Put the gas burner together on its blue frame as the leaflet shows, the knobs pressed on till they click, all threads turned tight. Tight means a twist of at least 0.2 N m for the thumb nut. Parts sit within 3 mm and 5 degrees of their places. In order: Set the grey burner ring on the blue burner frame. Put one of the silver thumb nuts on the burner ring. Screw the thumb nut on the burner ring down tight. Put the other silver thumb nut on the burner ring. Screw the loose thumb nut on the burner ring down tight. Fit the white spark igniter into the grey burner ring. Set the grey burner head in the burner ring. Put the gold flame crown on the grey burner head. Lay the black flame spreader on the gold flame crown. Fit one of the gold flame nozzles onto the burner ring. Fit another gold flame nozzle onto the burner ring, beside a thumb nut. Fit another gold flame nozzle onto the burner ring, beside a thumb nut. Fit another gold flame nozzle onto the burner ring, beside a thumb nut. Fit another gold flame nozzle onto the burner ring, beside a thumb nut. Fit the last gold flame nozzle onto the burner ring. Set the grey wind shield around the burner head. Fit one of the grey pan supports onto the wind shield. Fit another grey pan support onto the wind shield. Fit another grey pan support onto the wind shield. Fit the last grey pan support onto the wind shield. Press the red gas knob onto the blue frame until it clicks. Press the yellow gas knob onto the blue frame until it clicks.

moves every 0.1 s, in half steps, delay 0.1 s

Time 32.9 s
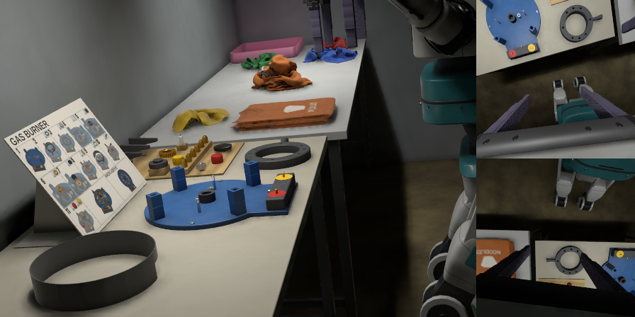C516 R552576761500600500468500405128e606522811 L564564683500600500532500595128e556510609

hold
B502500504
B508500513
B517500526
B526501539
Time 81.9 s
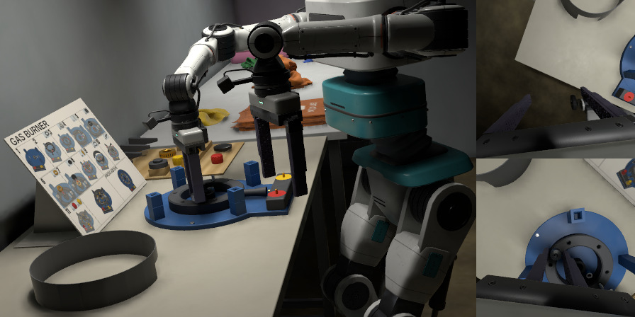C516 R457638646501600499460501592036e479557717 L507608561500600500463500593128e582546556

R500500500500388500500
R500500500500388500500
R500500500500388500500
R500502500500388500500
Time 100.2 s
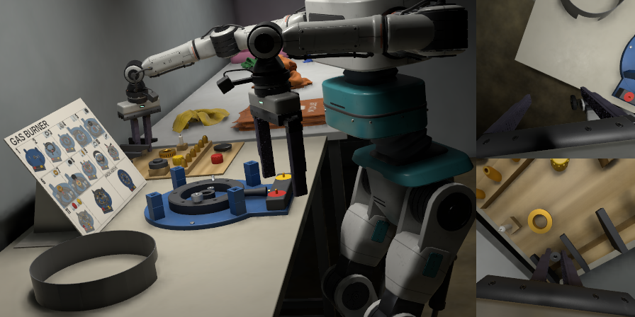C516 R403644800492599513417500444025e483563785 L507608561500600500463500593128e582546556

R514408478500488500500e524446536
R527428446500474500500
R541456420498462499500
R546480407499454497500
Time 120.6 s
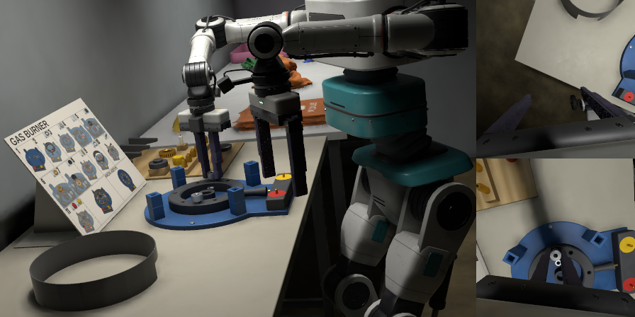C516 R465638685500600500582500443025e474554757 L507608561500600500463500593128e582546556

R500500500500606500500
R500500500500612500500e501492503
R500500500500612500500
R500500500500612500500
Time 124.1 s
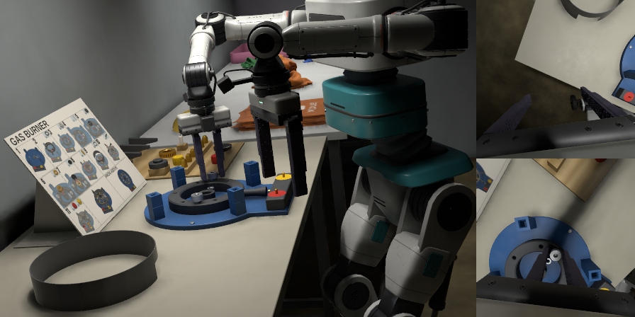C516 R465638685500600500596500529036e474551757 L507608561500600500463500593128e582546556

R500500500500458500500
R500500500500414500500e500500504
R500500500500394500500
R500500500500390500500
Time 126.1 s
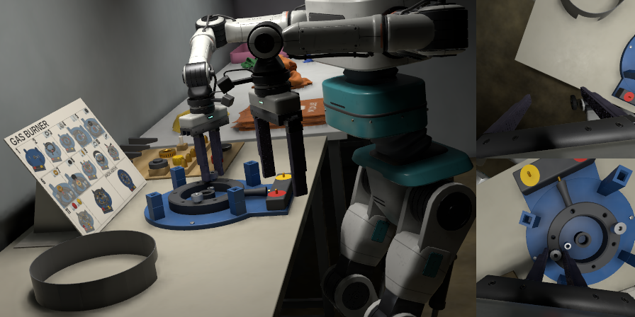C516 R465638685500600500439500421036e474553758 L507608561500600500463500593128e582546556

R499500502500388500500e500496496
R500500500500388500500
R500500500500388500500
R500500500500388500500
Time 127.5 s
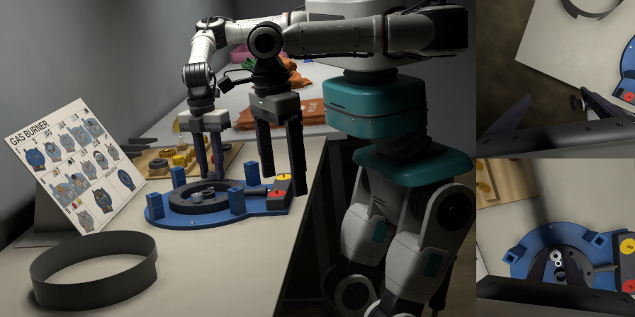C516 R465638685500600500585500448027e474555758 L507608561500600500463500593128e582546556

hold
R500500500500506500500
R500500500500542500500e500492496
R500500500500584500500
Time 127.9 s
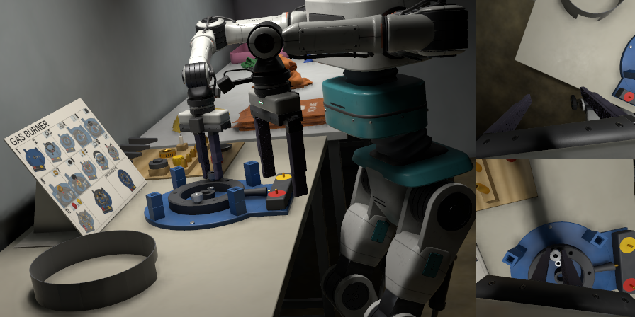C516 R465638685500600500582500443025e474555758 L507608561500600500463500593128e582546556

R500500500500606500500
R500500500500612500500
R500500500500612500500
R499500502500612500500
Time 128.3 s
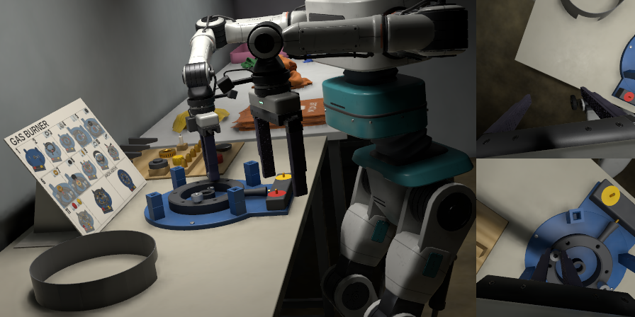C516 R465638685500600500518500402025e474554758 L507608561500600500463500593128e582546556

R499500502500612500500e500496500
R499500502500612500500
R499500502500612500500
R499500502500612500500e501494503
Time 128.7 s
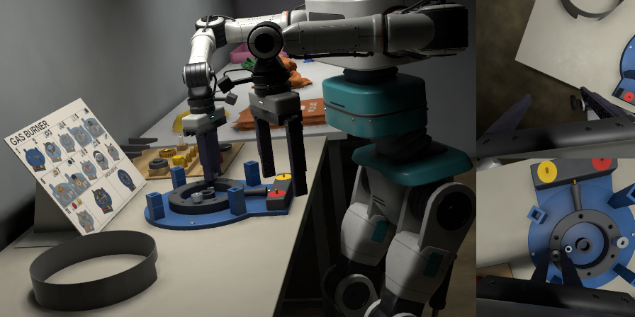C516 R465639685500600500439500421025e474554758 L507608561500600500463500593128e582546556

R499500502500612500500
R499500502500612500500
R499500502500612500500
R501500503500612500500
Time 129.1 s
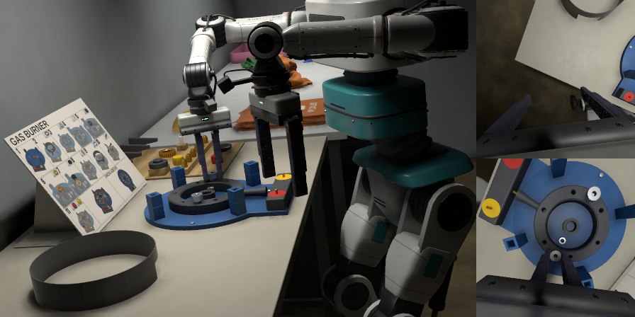C516 R465639685500600500400500492025e474553757 L507608561500600500463500593128e582546556

R501500503500612500500e500494500
R501500503500612500500
R501500503500612500500
R501500503500612500500
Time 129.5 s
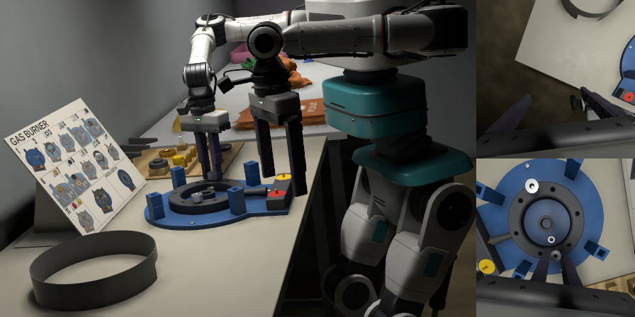C516 R465639685500600500428500569025e474553757 L507608561500600500463500593128e582546556

R501500503498610499500e501494503
R502500501498610499500
R502500501500612500500
R502500501500612500500
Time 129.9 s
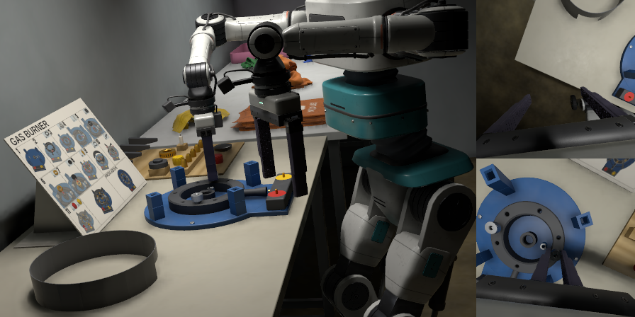C516 R465639685500600500502500600025e474552757 L507608561500600500463500593128e582546556

R502500501500612500500
R502500501498612499500e500496500
R502500501498612499500
R502500501500606500500
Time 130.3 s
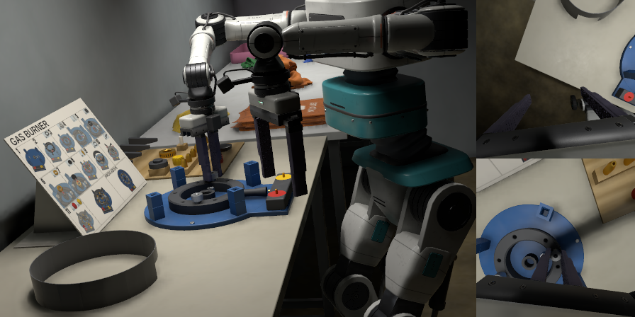C516 R465639685500600500576500565025e474552757 L507608561500600500464500593128e582546556

R500500500500570500500
hold
R500500500500504500500
hold
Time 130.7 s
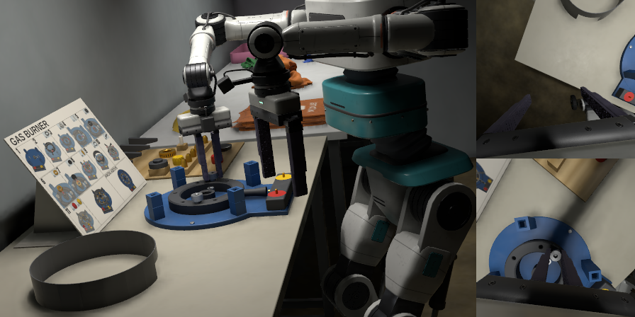C516 R465639685500600500596500529025e474552757 L507608561500600500463500593128e582546556

R500500500500500500510
hold
hold
hold
R500500500500496500500
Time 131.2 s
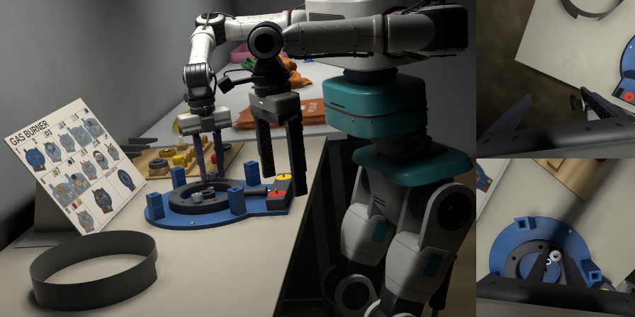C516 R465639685500600500596500529035e474552757 L507608561500600500463500593128e582546556

R500500500500460500500
R500500500500420500500e501496503
R500500500500400500500
R501498498500396500500
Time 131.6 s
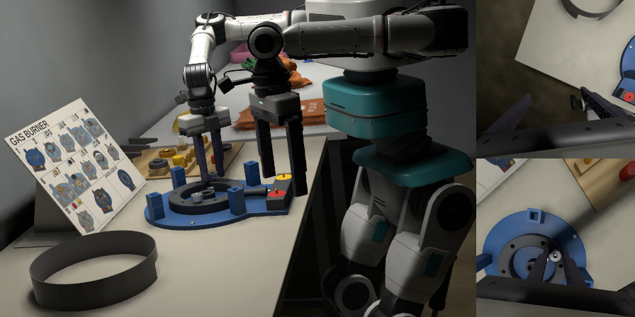C516 R465639685500600500577500563035e474551757 L507608561500600500463500593128e582546556

R500498500500396500500
R500500500500396500500
R500502500500396500500e500498500
R500502500500394500500
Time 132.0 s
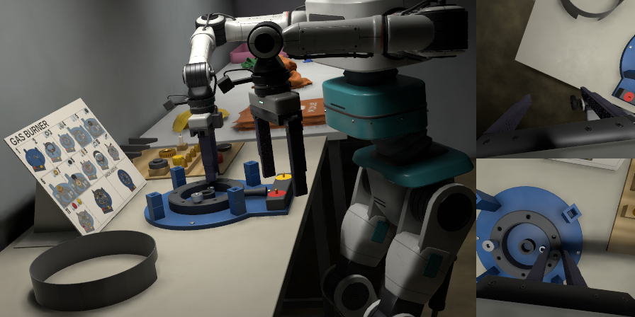C516 R465639685500600500510500599035e474552757 L507608561500600500463500593128e582546556

R500500500500394500500
R500500500500396500500
R500500500500396500500
R500500500500396500500
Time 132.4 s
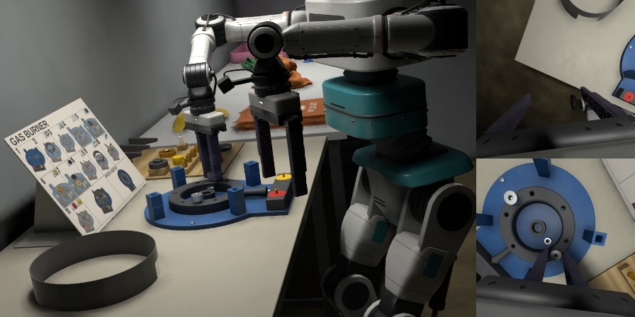C516 R465639685500600500437500577035e474553757 L507608561500600500463500593128e582546556

R500500500500396500500e500498500
R500500500500396500500
R500498500500394500500
R500500500500394500500
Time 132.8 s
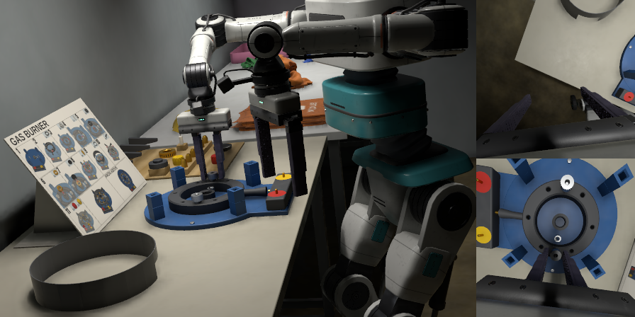C516 R465639685500600500401500510035e474553757 L507608561500600500463500593128e582546556

R500500500500396500500
R500500500500396500500
R500500500500396500500e500496500
R500500500500400500500
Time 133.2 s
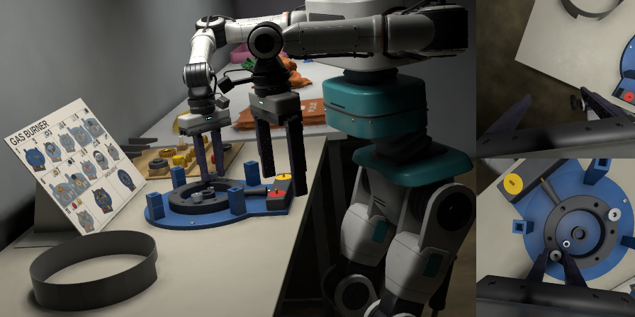C516 R465639685500600500423500437035e474554758 L507608561500600500463500593128e582546556

R500500500500434500500
hold
hold
R500500500500500500464
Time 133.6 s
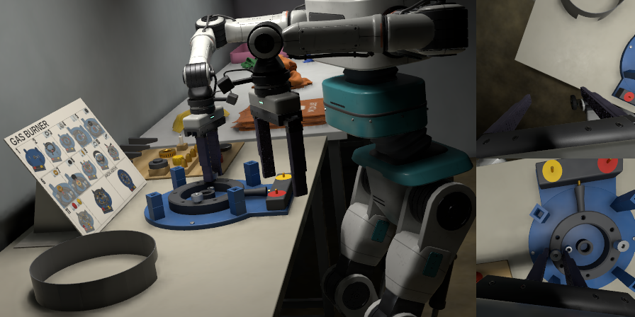C516 R465639685500600500453500412035e474553758 L507608561500600500463500593128e582546556

hold
hold
hold
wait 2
R500500500500506500500
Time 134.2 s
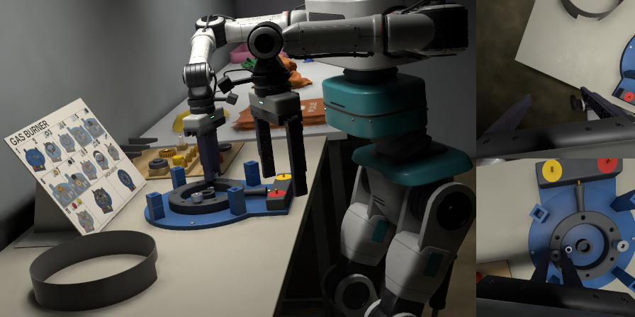C516 R465639685500600500453500412025e474554758 L507608561500600500463500593128e582546556

R500500500500542500500
R500500500500582500500
R500500500500604500500
R500500500500608500500e501494503
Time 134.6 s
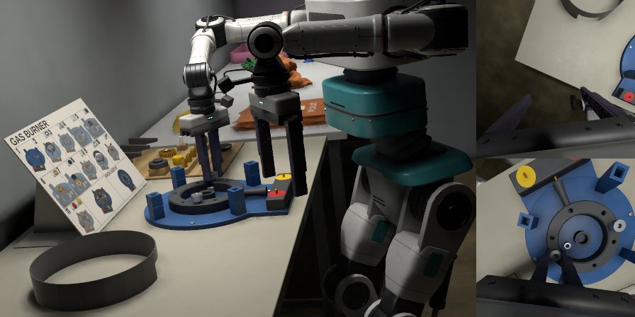C516 R465639685500600500421500438025e474554758 L507608561500600500463500593128e582546556

R500500500500610500500
R500500500498610499500
R500500500498610499500
R500500500500610500500e500494500
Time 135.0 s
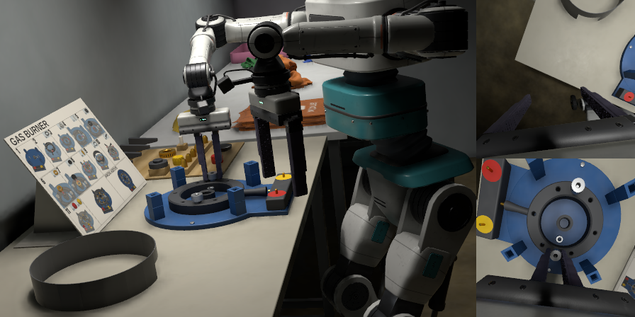C516 R465639685500600500401500515025e474553757 L507608561500600500463500593128e582547556

R500500500501608498500
R500500500500608500500
R500500500500610500500
R500500500498610499500e500496500
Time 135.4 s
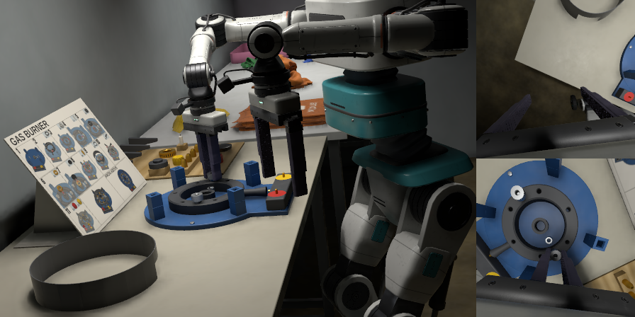C516 R465639685500600500444500583025e474553757 L507608561500600500463500593128e582546556

R500500500498610499500
R500500500500610500500
R500500500500610500500
R500500500500608500500e501494503
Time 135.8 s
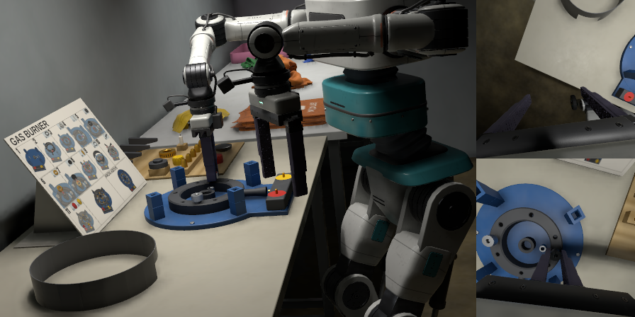C516 R465639685500600500522500597025e474552757 L507608561500600500463500593128e582546556

R500500500500608500500
R500500500500604500500
R500500500500570500500
R500500500500530500500
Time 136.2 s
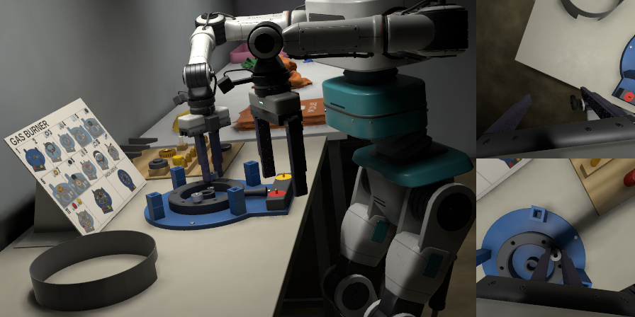C516 R465639685500600500583500556026e474552757 L507608561500600500463500593128e582546556

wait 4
R500502500
R501502503
hold
hold
R502502501500520500500
R502502501500536500500
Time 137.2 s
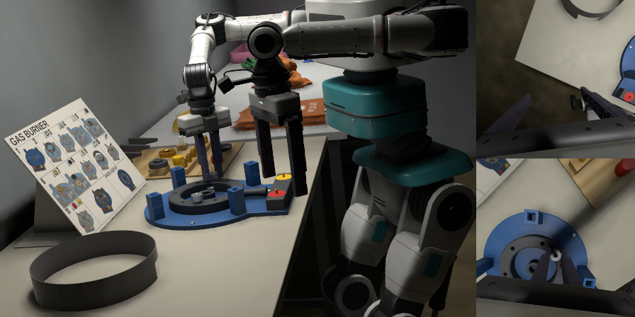C516 R465639685500600500586500550025e474552757 L507608561500600500463500593128e582546556

R502502501500528500500
hold
hold
R501502503500500500511
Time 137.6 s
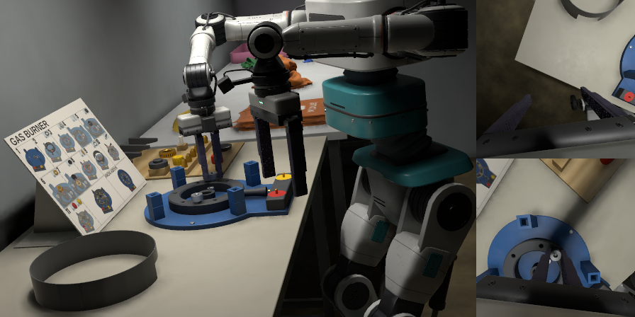C516 R465639685500600500594500534024e474552757 L507608561500600500463500593128e582546556

hold
R501502503500498500500
hold
R498500499500492500500
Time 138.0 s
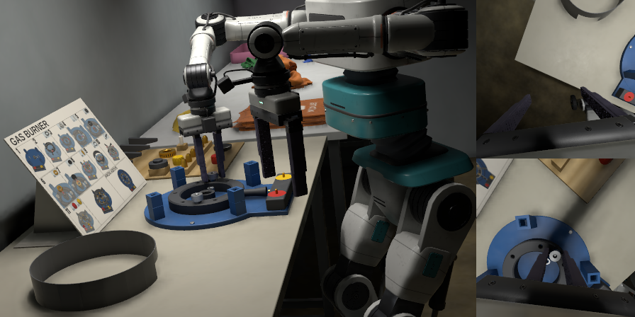C516 R465639685500600500594500534035e474552757 L507608561500600500463500593128e582546556

R499500497500456500500
R501500498500416500500e500496496
R500500500500398500500
R500498500500396500500
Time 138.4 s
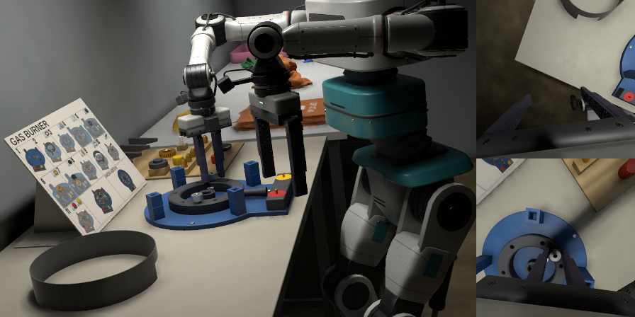C516 R465639685500600500578500562035e474552757 L507608561500600500463500593128e582546556

R500500500500396500500
R500500500500396500500
R500500500500396500500
R500500500500396500500e500500500
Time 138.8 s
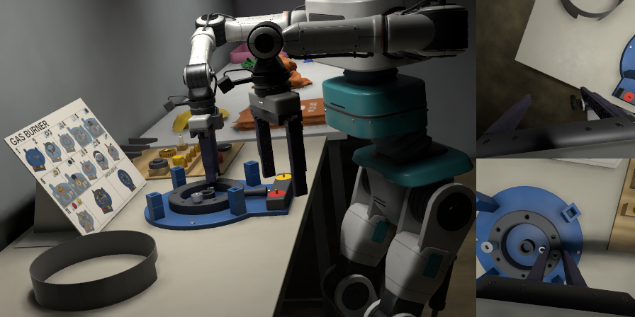C516 R465639685500600500512500599035e474553757 L507608561500600500463500593128e582546556

R499500502500394500500
R500500500500394500500
R500500500500396500500
R500500500500396500500e500500500
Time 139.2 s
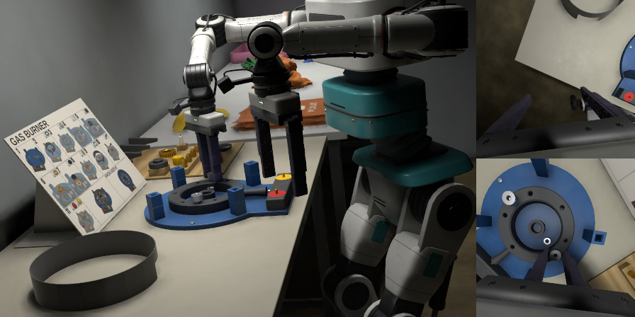C516 R465639685500600500438500578035e474553757 L507608561500600500463500593128e582546556

R500500500500396500500
R500500500500396500500
R500500500500396500500
R500500500500402500500e500500500
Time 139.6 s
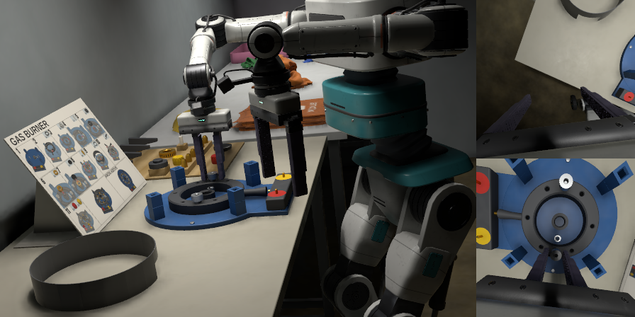C516 R465639685500600500401500512035e474553757 L507608561500600500463500593128e582546556

R500500500500438500500
hold
hold
R500500500500500500464
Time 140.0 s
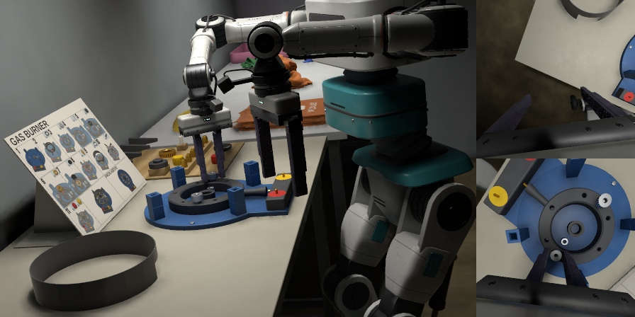C516 R465639685500600500406500466035e474553758 L507608561500600500463500593128e582546556

hold
hold
hold
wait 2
R502500501500504500500
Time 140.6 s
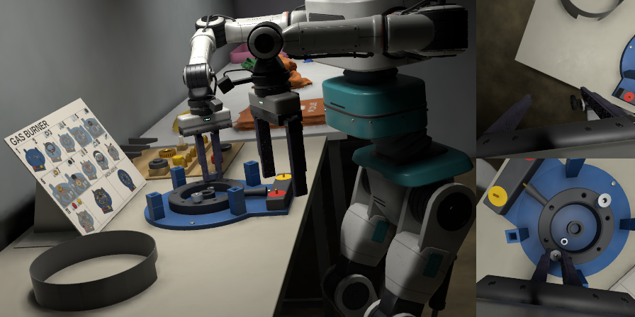C516 R465639685500600500406500466024e474553758 L507608561500600500463500593128e582546556

R502500501500520500500
R502500501501534498500
R502500501500528500500
hold
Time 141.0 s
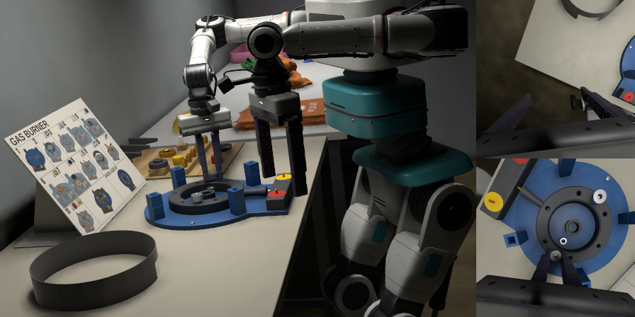C516 R465639685500600500403500477024e474554757 L507608561500600500463500593128e582546556

hold
R501500503500506500512
hold
hold
hold
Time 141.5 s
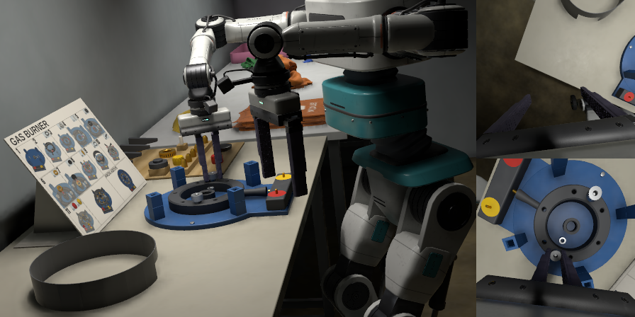C516 R465639685500600500402500481024e474554757 L507608561500600500463500593128e582546556

R500500500
hold
R498496499
R500474500
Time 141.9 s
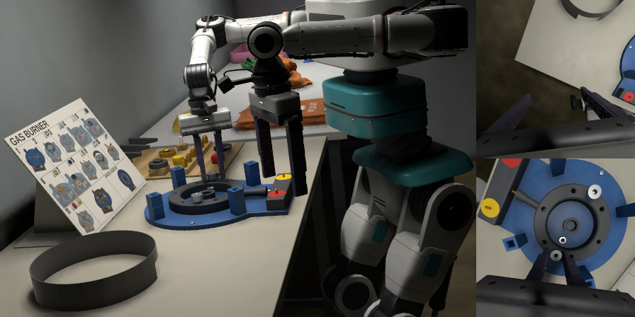C516 R465639685500600500401500483036e474554758 L507608561500600500463500593128e582546556

R498448506500500500487
R492434534
R484438563501502498500e517464562
R478462588501506498500
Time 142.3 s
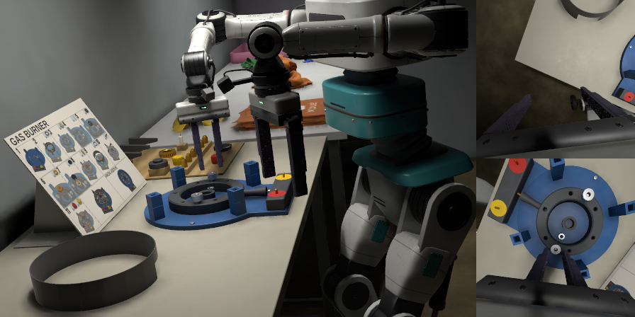C516 R464630688499600500401499483032e475549761 L507608561500600500463500593128e582546556

R474490602500506500500
R473506608500504500500
R473508608500504500500
R473508608501506498500
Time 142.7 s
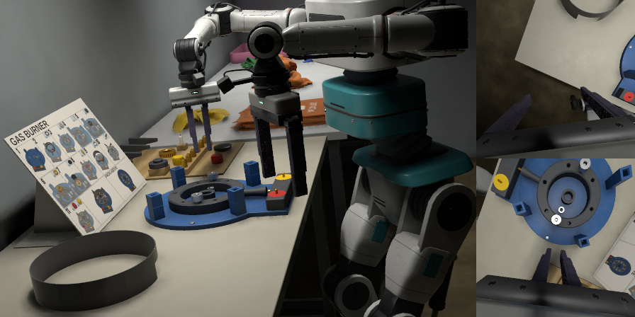C516 R458625709500600499401500487023e481548780 L507608561500600500463500593128e582546556

R473508608503506499500
R473510608502506501500e546506561
R473510608502504501500
R472506606500504500500
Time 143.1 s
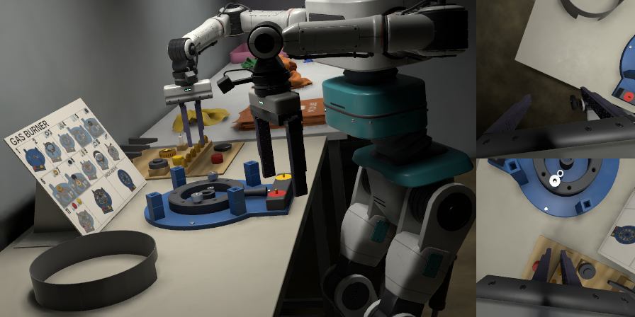C516 R453627732500600499400500491023e491550797 L507608561500600500463500593128e582546556

R472508606500506500500
R473508608502506501500
R473508608502506501500
R472508607
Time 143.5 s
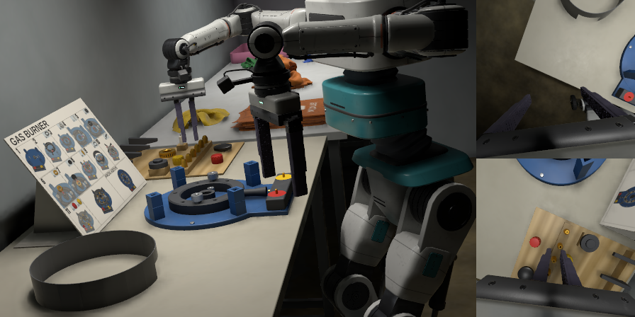C516 R446629756500600499400500495023e501553807 L507608561500600500463500593128e582546556

R472508607502504501500
R473508608502506501500
R473508608502506501500
R472508606502506501500
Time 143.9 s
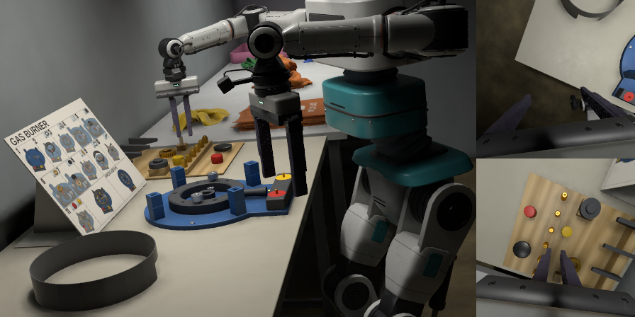C516 R440631779500600499400500498023e508555812 L507608561500600500463500593128e582546556

R474508602e501498498
R478506582502504501500e495494496
R485502557
R492502529
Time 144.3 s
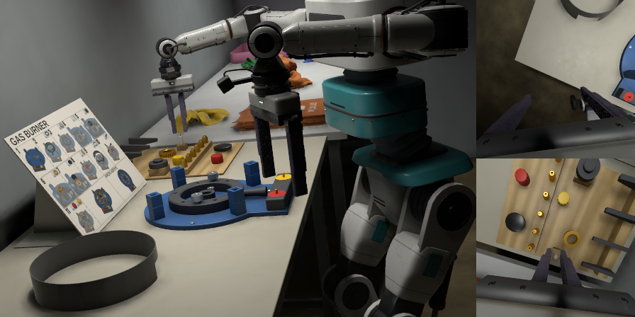C516 R435632801500600499400500502023e508555812 L507608561500600500463500593128e582546556

hold
R500500500
hold
R500502500
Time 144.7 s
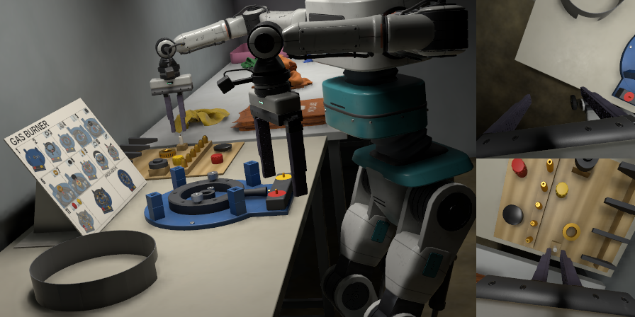C516 R434633804500600500400500502023e508555812 L507608561500600500463500593128e582546556

R501520498
R502538494
R502542494
R501538498
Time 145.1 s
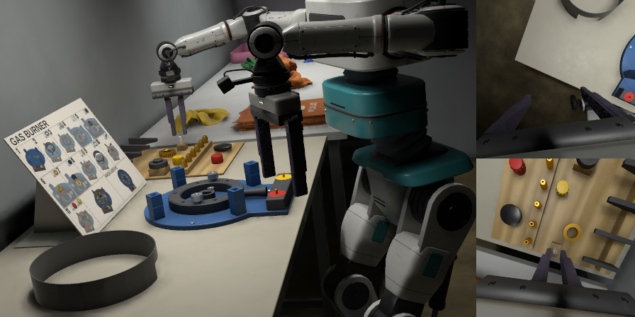C516 R434637804500600500400500502023e508556812 L507608561500600500463500593128e582546556

R500522500
R500508500
hold
R500500500500500500477
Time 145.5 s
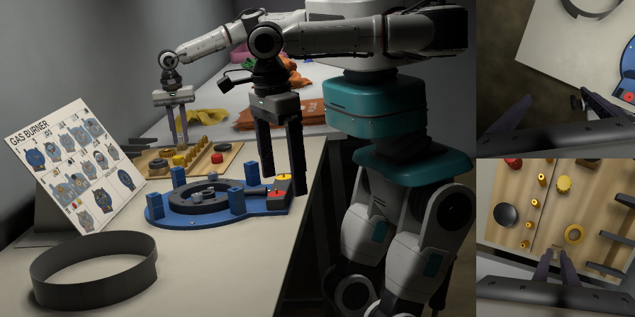C516 R434642804500600500400500502023e507557812 L507608561500600500463500593128e582546556

hold
hold
hold
hold
hold
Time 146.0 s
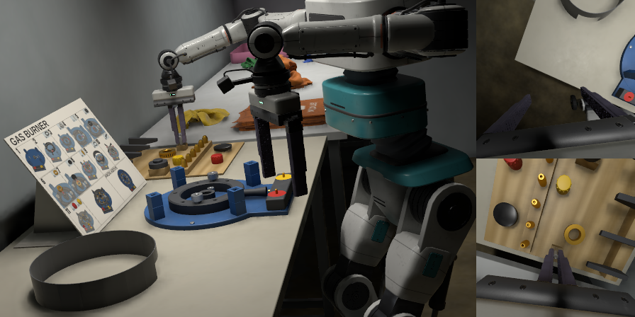C516 R434642804500600500400500502010e507557812 L507608561500600500463500593128e582546556

R500496500
R500474500
R502450496
R509432478
